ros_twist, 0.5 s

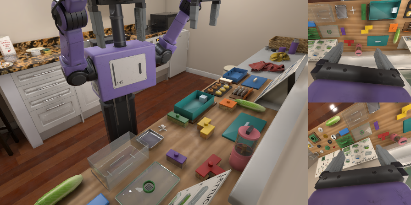R 507 -188 565, 0 0 -100, 0 100 0, 94. L 424 185 555, 0 0 -100, 0 100 0, 94. Base. Camera 919 -370 652, -72 47 -52, 56 83 -3

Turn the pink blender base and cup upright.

right_twist: {linear: {x: -0.005, y: 0.035, z: -0.070}, angular: {x: 0.04, y: 0.20, z: -0.28}}
right_gripper: {position: 0.094}
left_twist: {linear: {x: 0.040, y: 0.006, z: -0.048}, angular: {x: 0.00, y: 0.01, z: -0.49}}
left_gripper: {position: 0.094}
cmd_vel: {linear: {x: 0.000, y: 0.000}, angular: {z: 0.000}}
